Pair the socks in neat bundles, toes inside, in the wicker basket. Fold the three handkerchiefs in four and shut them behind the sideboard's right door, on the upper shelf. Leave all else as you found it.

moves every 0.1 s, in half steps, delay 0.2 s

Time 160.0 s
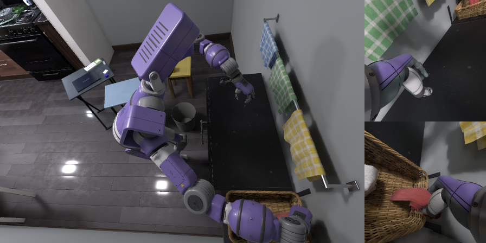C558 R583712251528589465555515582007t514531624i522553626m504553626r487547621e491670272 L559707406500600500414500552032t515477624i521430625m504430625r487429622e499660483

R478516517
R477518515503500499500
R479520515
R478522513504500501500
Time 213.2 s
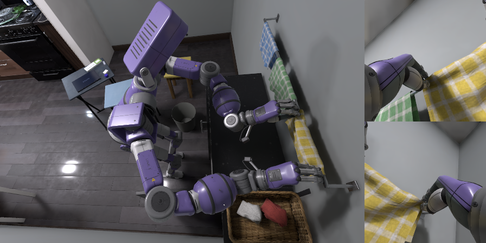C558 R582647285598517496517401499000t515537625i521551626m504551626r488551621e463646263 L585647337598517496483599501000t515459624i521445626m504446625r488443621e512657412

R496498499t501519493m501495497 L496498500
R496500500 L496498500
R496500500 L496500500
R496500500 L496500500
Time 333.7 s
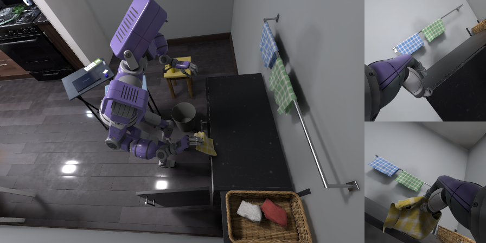C558 R492715348594532513531405504000t514535625i521549625m503550627r488547622e370711358 L488718477557580480425560527036t515479624i521428625m504428625r488427622e420640539

R487500495
R496500499
hold
hold
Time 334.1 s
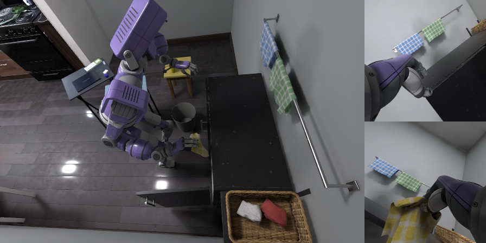C558 R488714346594531513531405504000t514535625i521549625m503550627r488547622e368709358 L488718477557580480425560527036t515479624i521428625m504428625r488427622e420640539

hold
hold
hold
hold
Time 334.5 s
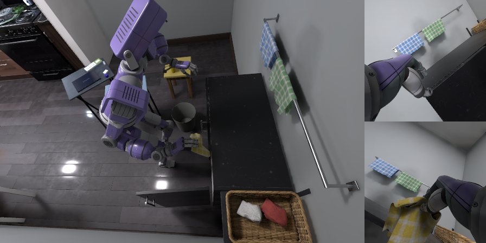C558 R488714346594531513531405504000t514535625i521549625m503550627r488547622e368709359 L488718477557580480425560527036t515479624i521428625m504428625r488427622e420640539

hold
hold
hold
hold
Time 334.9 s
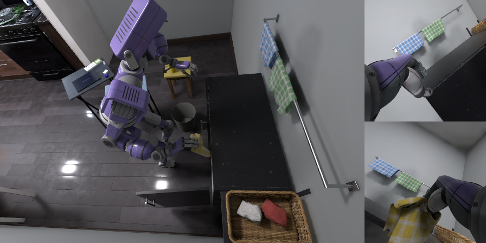C558 R488714346594531513531405504000t514535625i521549625m503550627r488547622e368709359 L488718477557580480425560527036t515479624i521428625m504428625r488427622e420640539

hold
hold
hold
hold
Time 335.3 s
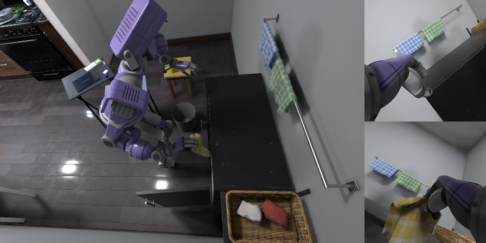C558 R488714346594531513531405504000t514535625i521549625m503550627r488547622e368709359 L488718477557580480425560527036t515479624i521428625m504428625r488427622e420640539

hold
hold
hold
hold
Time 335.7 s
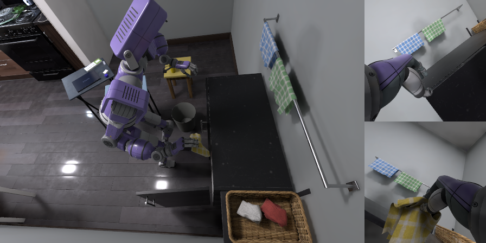C558 R488714346594531513531405504000t514535625i521549625m503550627r488547622e368709359 L488718477557580480425560527036t515479624i521428625m504428625r488427622e420640539

hold
hold
hold
R500504500 L500502500
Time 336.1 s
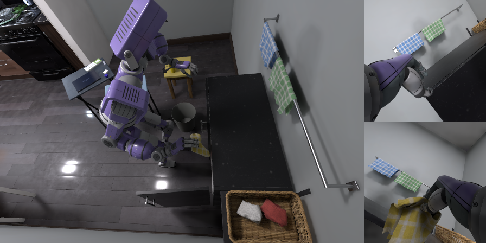C558 R488714346594531513531405504000t514535625i521549625m503550627r488547622e368709359 L488718477557580480425560527036t515479624i521428625m504428625r488427622e420640539

R500510500e498506493 L500510500e504508500
R500518500e497514492 L500518500e507514498
R498526499499500502500e499522497 L498526499e507522498
R500532500e500530500 L500532500500500500500e509528499
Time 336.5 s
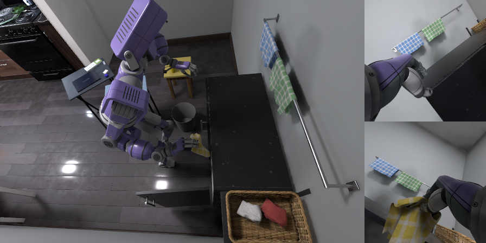C558 R488717346594532513531405504000t514535625i521549625m503550627r488547622e368711358 L488720477557580480425560527036t515479624i521428625m504428625r488427622e421642539

R500540500e502536501 L499540502e509534499
R500544500e503538503 L500546500e511540500
R500550500e506540507 L500550500500500500500e511548500
R500550500e507540505 L500550500e511546500
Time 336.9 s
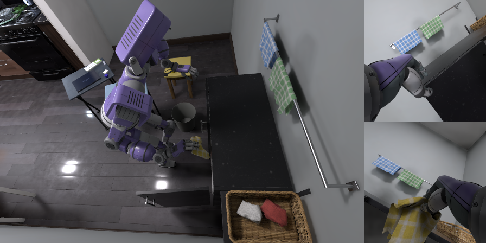C558 R488726346594532513532405504000t514535625i521549625m503550627r488547622e368718358 L488729477556580480425560527036t515479624i521428625m504428625r488427622e423650539

R500546500e505538504 L500546500e511544500
R500538500e502534501 L500538500e509536499
R500538500e502534501 L500538500e507536498
R500540500e504536501 L500540500e509538499
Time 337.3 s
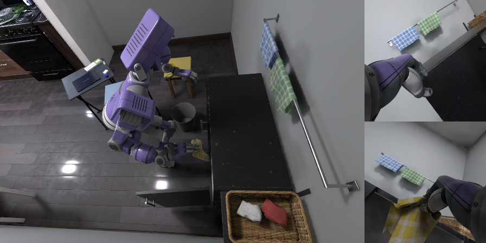C558 R488736346594532513532405504000t514535625i521549625m503550627r488547622e369726359 L488739477556580480425560527036t515479624i521428625m504428625r488427622e425659539

R500542500e505536504 L500542500e509540499
R500542500e504536501 L500542500e509538499
R500542500e504536501 L500542500e509538499
R500542500e504538501 L500542500e509540499
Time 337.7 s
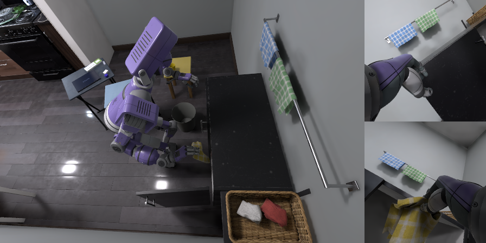C558 R488745346594532513532405504000t514535625i521549625m503550627r488547622e369734360 L488748477556580480425560527036t515479624i521428625m504428625r488427622e427667539

R502542501e504536501 L502542501e509540499
R502542501e504536501 L500542500e511540500
R500540500e504536501 L500540500e511536500
R500542500e503538503 L501542498e511538498
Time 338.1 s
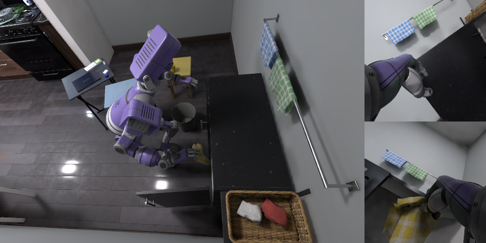C558 R488755346594532513532405504000t514535625i521549625m503550627r488547622e370742360 L488759477556580480425560527036t515479624i521428625m504428625r488427622e429676539

R500540500e504538501 L501542498e513538499
R500540500e504536501 L500540500e513536499
R500544500e503538503 L500544500e511540498
R500542500e505538504 L500542500e513538499
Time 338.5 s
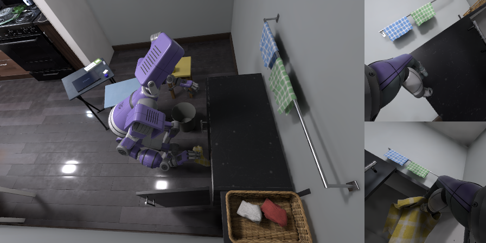C558 R488763346594532513532405504000t514535625i521549625m503550627r488547622e371750361 L488767477556580480425560527036t515479624i521428625m504428625r488427622e432685538

R500542500e503538503 L500542500e515538499
R500538500e504536501 L500540500e516536498
R500542500e504538501 L502542501e516538498
R500544500e505540504 L502544501e516540498
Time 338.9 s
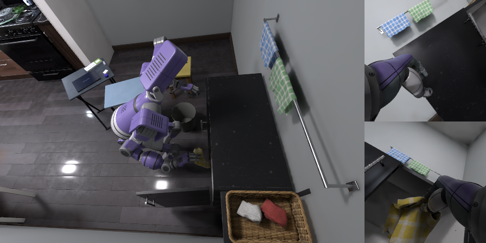C558 R488773346594532513532405504000t514535625i521549625m503550627r488547622e371758361 L488777477556580479424560527036t515479624i521428625m504428625r488427622e435693538

R500544500e505540504 L500544500e518542498
R500544500e506540502 L500544500e518542498
R500542500e506538502 L500542500e518540498
R500536500e503536503 L500538500e519536496
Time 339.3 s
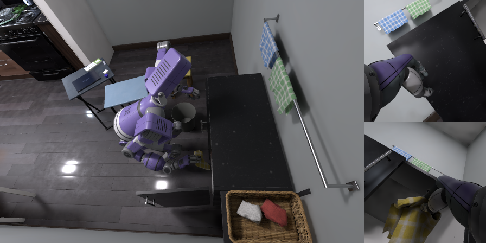C558 R488782346594532513532405504000t514535625i521549625m503550627r488547622e372767362 L488786477556580480425560527036t515479624i521428625m504428625r488427622e439702538

R500530500e502534501 L500530500e521528495
R500522500e500526500 L500522500e519520495
R500514500501500498500e502516501 L500514500e511514498
Re502508501 L500506500501500498500e506508502
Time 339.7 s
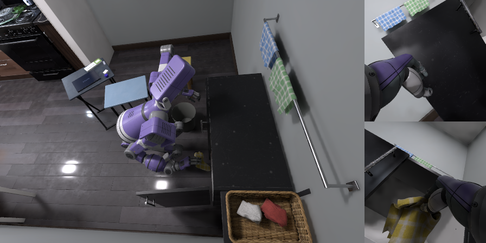C558 R488789346594532513532405504000t514535625i521549625m503550627r488547622e372774363 L488792477556580480425560527036t515479624i521428625m504428625r488427622e443708537

hold
hold
hold
R515500499
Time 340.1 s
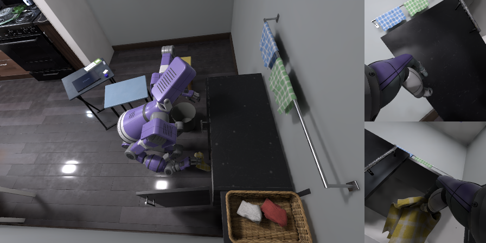C558 R488789346594531513531405504000t514535625i521549625m503550627r488547622e372775363 L488793477557580480425560527036t515479624i521428625m504428625r488427622e444709537

R531498497
R548496497
R558494499
R563494499
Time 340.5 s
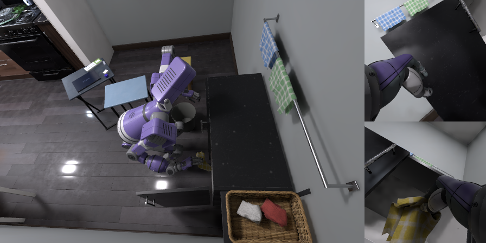C558 R494789346594531513531405504000t514535625i521549625m503550627r488547622e376778361 L488793477557580480425560527036t515479624i521428625m504428625r488427622e444709537

R562494496e542530463
R563494497
R561496498
R563498499500498500500
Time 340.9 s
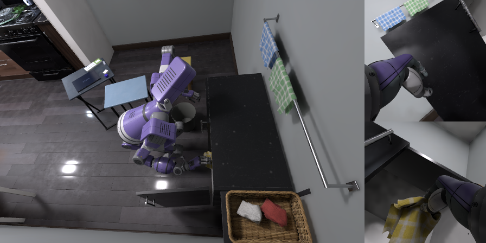C558 R510787346594531514531405504000t514535625i521549625m503550627r488547622e386786354 L488793477557580480425560527036t515479624i521428625m504428625r488427622e443709537

R563498499
R563498499499500502500
R563500499
R565500499
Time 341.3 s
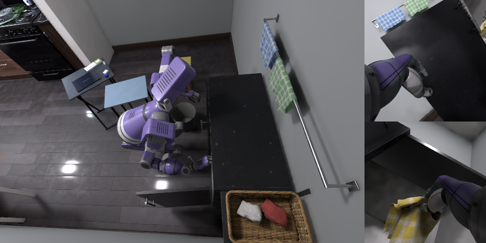C558 R522787346594532514531405505000t514535625i521549625m503550627r488547622e398792349 L488793477557580480425560527036t515479624i521428625m504428625r488427622e443709537

R561500498499500502500
R560500500e559518491
R562500500e561518498
R565500499e563514499
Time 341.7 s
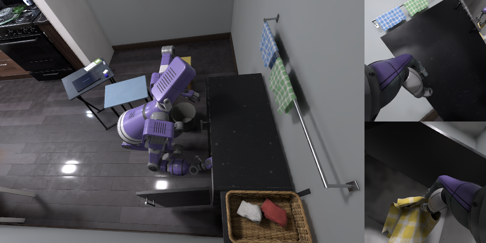C558 R535787346594532514532405505000t514535625i521549625m503550627r488547622e411796346 L488793477557580480425560527036t515479624i521428625m504428625r488427622e444709537

R563498499499500502500e562510496
R562500500e559506491
R562500500499500502500e560502489
R561500498
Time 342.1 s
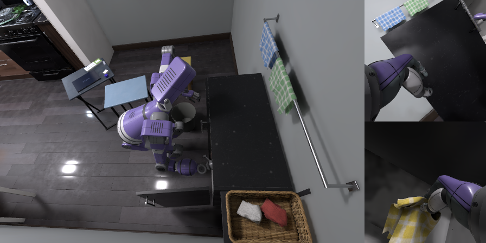C558 R551787346593533514533406505000t514535625i521549625m503550627r488547622e425799345 L488793477557580480425560527036t515479624i521428625m504428625r488427622e444709537

R563500499499500502500
R562502500
R562500500501502503500
R562502500
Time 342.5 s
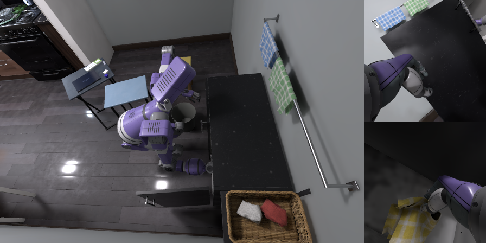C558 R564787346593534514534406506000t514535625i521549625m503550627r488547622e439798345 L488793477557580480425560527036t515479624i521428625m504428625r488427622e444709537

R563504499499500502500e562488496
R563504499
R560504500499500502500
R549504500
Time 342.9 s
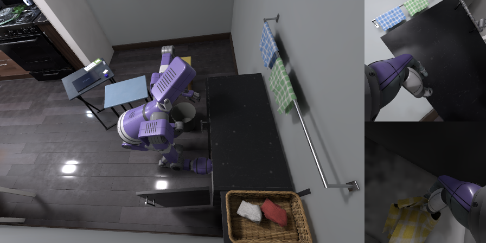C558 R579788347593535514535406505000t514535625i521549625m503550627r488547622e452796346 L488793477557580480425560527036t515479624i521428625m504428625r488427622e444709537

R537502499499500502500
R520502499
hold
hold
